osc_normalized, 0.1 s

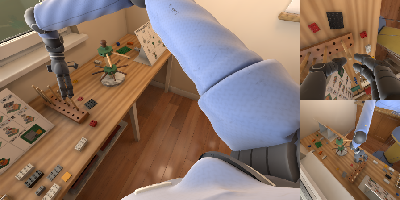R 743 182 175, -43 20 -88, -87 -35 34, 18, tips 0 -21 177, 15 20 178, -15 19 178. Base. Camera 129 -33 688, 59 -26 -76, -40 -91 0

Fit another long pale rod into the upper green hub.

[-0.005, -0.001, -0.007, 0.000, 0.000, 0.000, 0.77, 0.000, 0.000, 0.000, 0.000, 0.000, 0.000, 0.000, 0.000, 0.000, 0.000, 0.000, 0.000]
